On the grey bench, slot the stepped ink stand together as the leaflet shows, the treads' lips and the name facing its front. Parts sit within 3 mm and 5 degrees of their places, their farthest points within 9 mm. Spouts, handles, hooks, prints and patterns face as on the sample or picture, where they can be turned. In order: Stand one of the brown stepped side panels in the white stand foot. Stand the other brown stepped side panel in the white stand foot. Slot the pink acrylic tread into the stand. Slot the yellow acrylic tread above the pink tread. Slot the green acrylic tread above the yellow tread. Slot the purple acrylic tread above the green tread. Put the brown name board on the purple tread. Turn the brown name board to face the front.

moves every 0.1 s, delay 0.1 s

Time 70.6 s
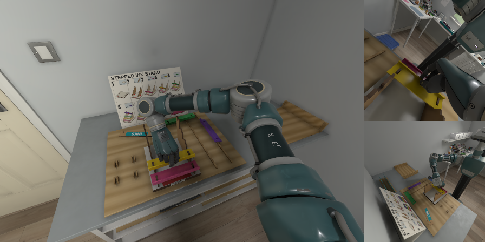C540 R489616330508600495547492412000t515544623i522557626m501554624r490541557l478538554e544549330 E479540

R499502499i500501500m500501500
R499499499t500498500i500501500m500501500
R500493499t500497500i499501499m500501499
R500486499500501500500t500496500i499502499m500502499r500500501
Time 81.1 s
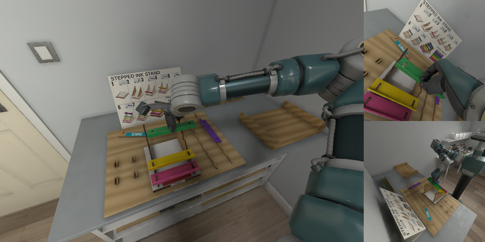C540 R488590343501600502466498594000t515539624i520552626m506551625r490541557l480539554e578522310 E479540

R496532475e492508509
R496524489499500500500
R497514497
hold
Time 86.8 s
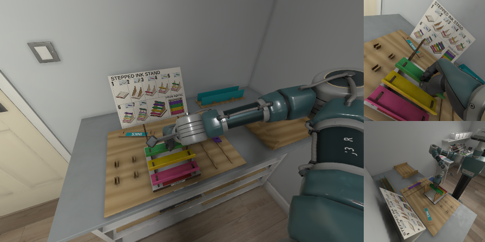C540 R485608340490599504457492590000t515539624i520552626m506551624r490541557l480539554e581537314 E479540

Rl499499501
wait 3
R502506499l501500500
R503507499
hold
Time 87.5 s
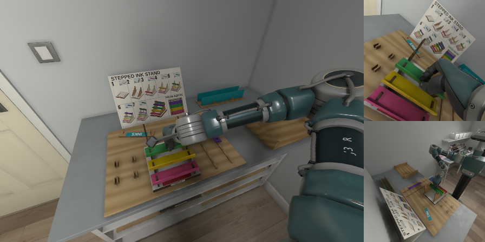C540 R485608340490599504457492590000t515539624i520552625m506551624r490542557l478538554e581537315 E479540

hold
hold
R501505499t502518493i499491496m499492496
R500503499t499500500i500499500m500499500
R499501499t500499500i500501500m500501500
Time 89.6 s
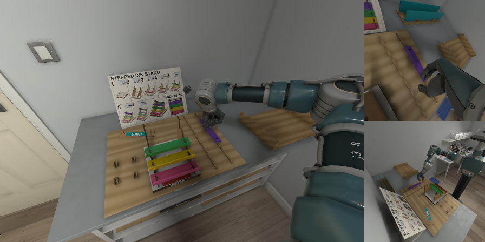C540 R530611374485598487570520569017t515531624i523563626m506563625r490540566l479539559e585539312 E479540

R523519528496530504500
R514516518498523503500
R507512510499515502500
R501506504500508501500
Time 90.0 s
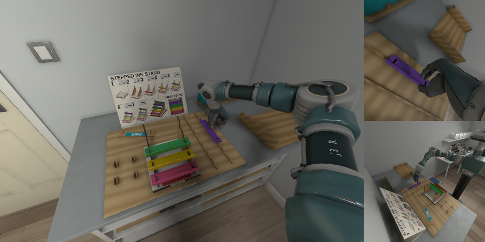C540 R538618385475596489589527538017t515531624i523563626m506563625r490540566l479539559e579544317 E479540

hold
hold
R500499498
hold
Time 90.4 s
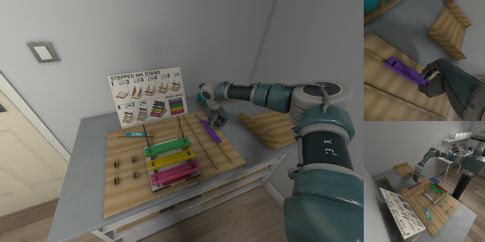C540 R538620386474596491591528531017t515531624i523563626m506563625r490540566l479539559e578545318 E479540

hold
hold
R495506508e488502507
R492513516e480505511
R490518516501500500500e479508512
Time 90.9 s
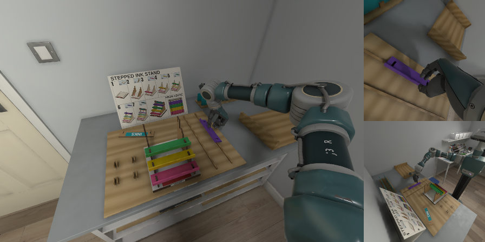C540 R538621387474596491591528532017t515531624i523563626m506563625r490540566l479539559e577545318 E479540

R492517509
R495514503
R496511499
R498506498
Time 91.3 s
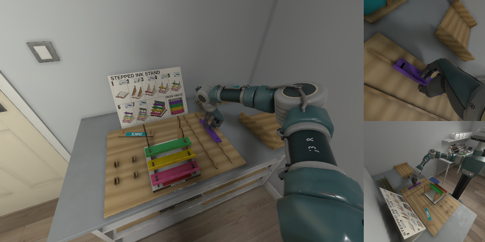C540 R535628392474596492591528532017t515531624i523563626m506563625r490540566l479539559e571548322 E479540

hold
hold
hold
hold
R499500499t500503500i500497500m500497500
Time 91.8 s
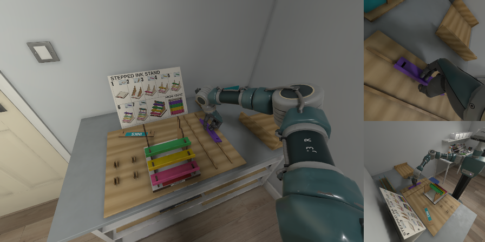C540 R534629392474596492591528532017t515531624i523563626m506563625r490540566l479539559e570548322 E479540

R499501499t500505500i500495500m500495500
Rt500505500i500494500m500495500
Rt500505500i500494500m500495500
Rt500499500i500495500m500495500
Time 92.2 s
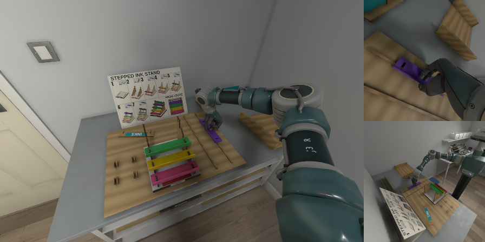C540 R534629392474596492591528532010t515534624i523559626m506560625r490540566l479539559e570549322 E479540

Ri500494500m500495500
Rm500495500
Rt501508498i500498499m500498499
Rt502522493i498492496m500493496r500500498l500501498
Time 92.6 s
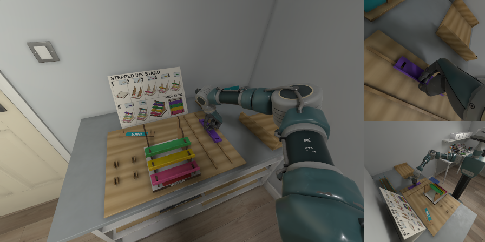C540 R534630392474596492591528532004t515534625i523552626m506554625r490540566l479539559e570549322 E479540

Rt504533486i497487493m499488492r500500497l501500497
Rt504533484i496483492m499485491r500500497l501500497
Ri495482491r500500497l501501497
Rt504527486i496487494m499489494r500500497l501500498
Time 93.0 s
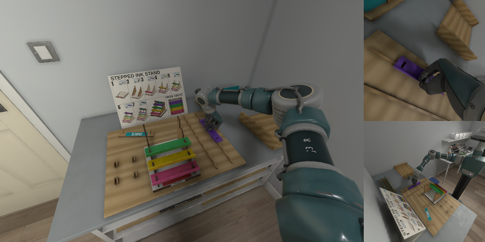C540 R534629392473596492591528532000t515543623i524549624m506549623r490540563l479539557e570549322 E479540

Rt505528485i498486493m500488493r500500497l500500498
Rr500500497l500500498
Ri498486493l500500498
Rr500501498l500501498
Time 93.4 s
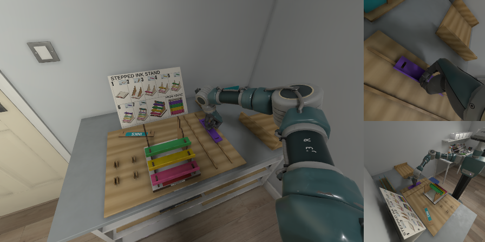C540 R534629392473596492591528532000t514542623i520549624m507549623r490540560l479540554e570549322 E479540

Rr500501498
Rl500501499
Ri495489494r499501499l500501499
hold
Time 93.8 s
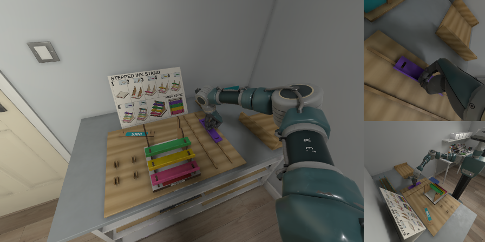C540 R534629392473596492591528532000t515543623i524547624m507549623r490541557l479541552e570549322 E479540

Rr500501499l500501499
Ri494491495r500502499
hold
Ri495489494
Ri498486493
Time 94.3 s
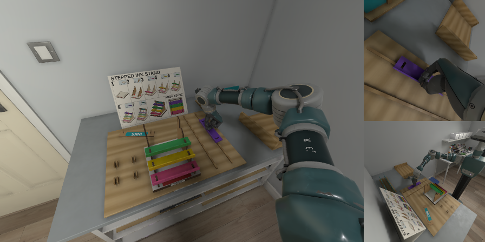C540 R534629392473596492591528532000t515543623i521549624m507549623r490543556l478542551e570549322 E479540

hold
Ri496489494
hold
Ri497487494
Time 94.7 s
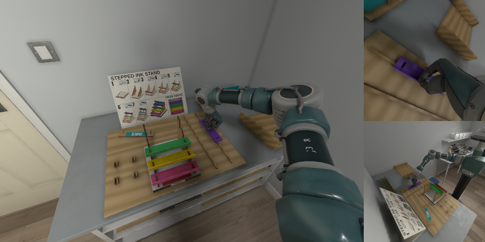C540 R534629392473596492591528532000t515543623i522548624m507549623r490543556l478542551e570549322 E479540

Ri500486493
R500501498
hold
Ri495491495
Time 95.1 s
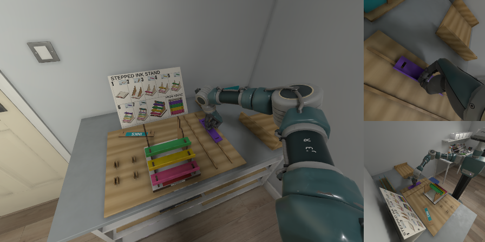C540 R534629392473596492591528532000t515542623i525546623m507549623r490543556l478542551e570549322 E479540

hold
hold
hold
hold
hold
Rl501498502
hold
Rl501498502
Rl502498502
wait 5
R499497499501500498500t500493501i499511502m500509502r500497510l500501504
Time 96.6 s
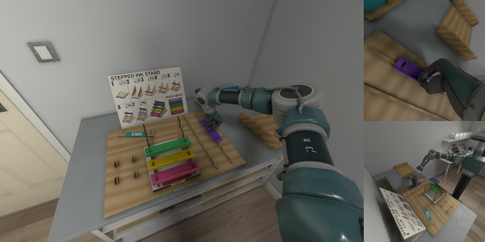C540 R534629392473596492591528532000t515542623i525546623m507549623r490543556l480538554e570549322 E479540

R498493498501500496500t500487501i499513501m500514502
R496493497503499490500i499516502m500514502l500500503
R493494496506499484500m499509501r500500502l500500502
R490495495508499478500e476501509
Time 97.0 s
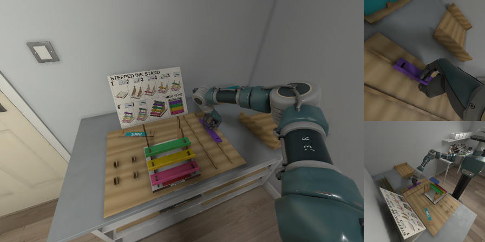C540 R534628392479598494592522532011t515533624i524558624m507561625r490540566l479539558e569547323 E479540

R490495495509499475500m499501500l500500501
R491497496508499476500t500500501i499500500m500499500l500500501
R493497496507499480500m500499500
R495498497505499486500
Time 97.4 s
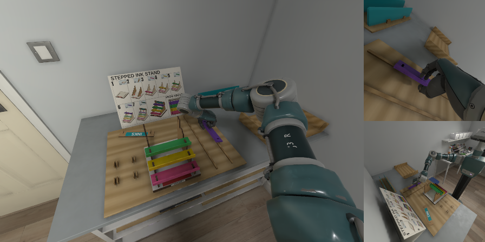C540 R531626391514599506593485534019t515529624i524564625m506564625r490540566l479539559e558547326 E479540

R497498497503500491500
R498498498
hold
hold
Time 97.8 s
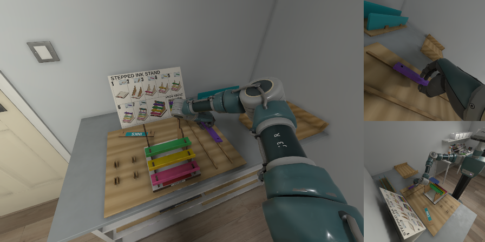C540 R530626390525596510590473534018t515530625i523563625m506563625r490540566l479539559e552548328 E479540

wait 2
R502499500499499505500
R505499501496499511500
R509499502493500518500
R511500502491500523500
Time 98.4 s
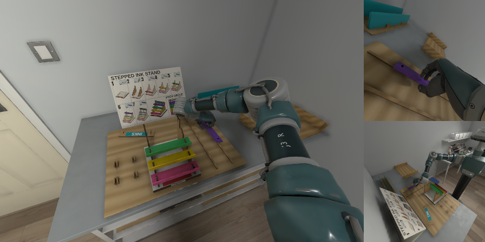C540 R531626391518598508592480535018t515530625i523563625m506563625r490540566l479539559e556547327 E479540

R512500503491500526500e534501489
R511501503491500525500
R507502502494500520500
R503507500496499514500
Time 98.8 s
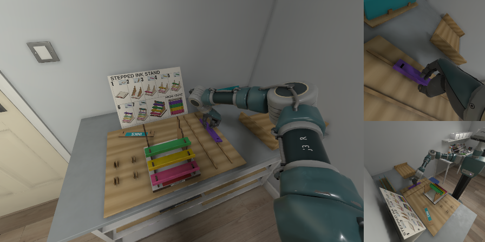C540 R534626392485599495592516535018t515530625i523563625m506563625r490540566l479539559e569548323 E479540

R500509499498499507500
R497509499
R497506498
hold
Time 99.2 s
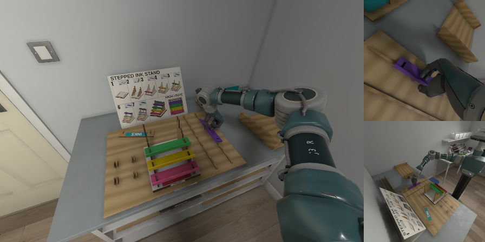C540 R535630392473596491589529535018t515530625i523563625m506563625r490540566l479539559e572551321 E479540

hold
Ri501500500
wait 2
R500502499
R502502499i500501501
hold
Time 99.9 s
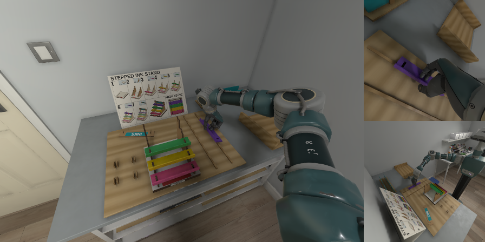C540 R535630392473596491589528535017t515530625i524562625m506563625r490540566l479539559e572551322 E479540

Rm500501501
Ri500504501
hold
Ri501505501
Rt500507499i500497500m500495500
Ri500496500
Rt500506500i500496500m500495500
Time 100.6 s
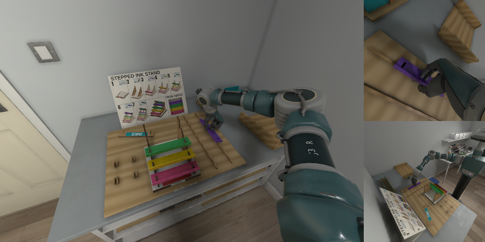C540 R535630393473596491589528535015t515531625i524561625m506562625r490540566l479539559e572551322 E479540

R499501498t500499500i500495500m500495500
Ri500495500m500495500
Ri500495500m500495500
Ri500494500m500495500
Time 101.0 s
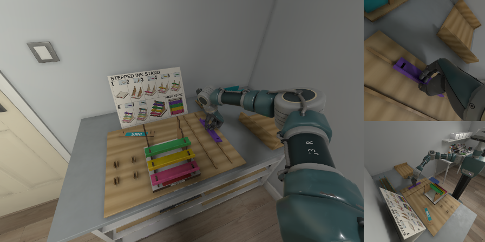C540 R536630393473596491589528535007t515533625i524557626m506555625r490540566l479539559e572551322 E479540

Rt500507498i499497498m500498498
Rt502520493i498492496m499493495r500500498l500501498
Rt503531486i497488493m499489492r500500497l501500497
Rt504531485i497487494m499486492r500500497l501500497
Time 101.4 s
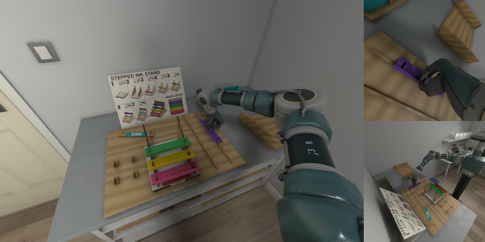C540 R535630393473596491589528535000t515536623i523551624m506551624r490540565l479539559e572551322 E479540

Ri497487494r500500497l501501498
Rm497486492r500500497l500500498
Rr500500497l500500498
Rt504530485r500500497l500500498
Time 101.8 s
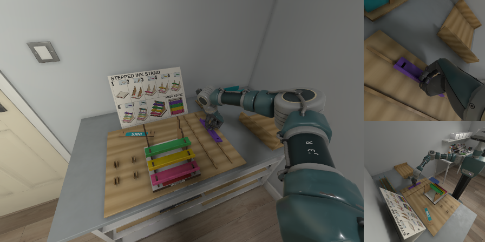C540 R535630392473596491589528535000t515537623i524550624m505551624r490540562l479540555e572551322 E479540

hold
Rr500501497l500501498
hold
hold
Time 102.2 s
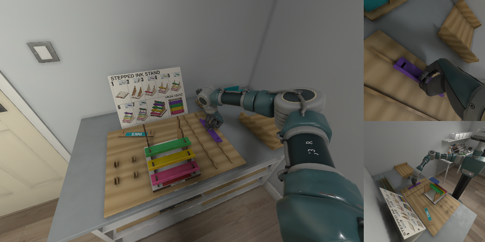C540 R535630392473596491589528535000t515537623i525550624m506550624r490540559l479540553e572551322 E479540

Rl502498502
hold
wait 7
R499492499500499500500
R498481498500497500500
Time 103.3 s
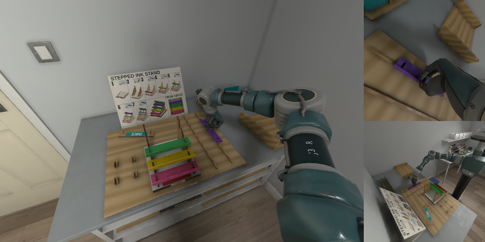C540 R535630392473596491589528535000t515537623i525550624m506551624r491541557l480538554e572551322 E479540

R495466494501490499500
R491455487502483497500e512479491
R485445479503475496500e515474488
R480441472503471495500
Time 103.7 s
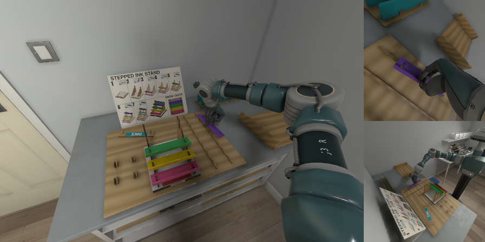C540 R533616389477597488583526550000t515538623i525551624m506551624r491541557l480538554e576546319 E479540

R475441466503468496500
R472444462504467496500
R468450458505466497500e515484485
R464457454505466497500e511485487
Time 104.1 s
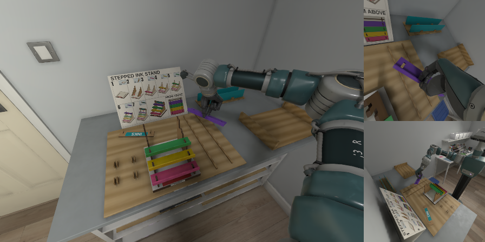C540 R523593376490599486554517582000t515538623i525551624m506551624r491541557l480538554e583537313 E479540

R457470451505466498500e505488492
R452483450505466498500e499493498
R447497453505466499500e493494503
R445508457505468500500e487496508
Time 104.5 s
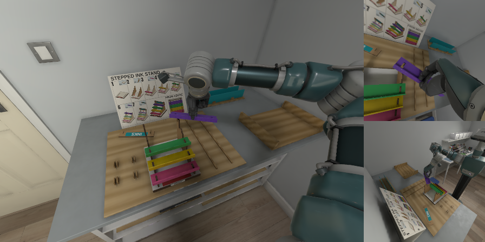C540 R506582357499600492510509599000t515538623i525551624m506551624r491541557l480538554e585532310 E479540

R447519466504471501500e484500512
R454526477504474502500
R467527490503481502500
R481522499502488501500
